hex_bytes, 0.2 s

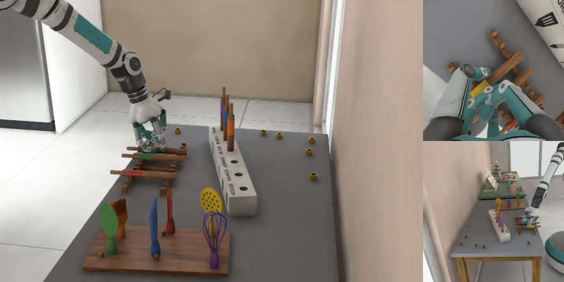R -155 630 1389, 34 94 -5, -14 0 -99, 37, tips 0 -22 147, -20 7 92, 16 23 147, -17 23 147, 13 7 123. Base. Camera 669, 0 41 91, 100 0 0

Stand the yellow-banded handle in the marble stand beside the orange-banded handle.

7DC7F8873800800800C43800800800800800800800800800800800800800800800800800800
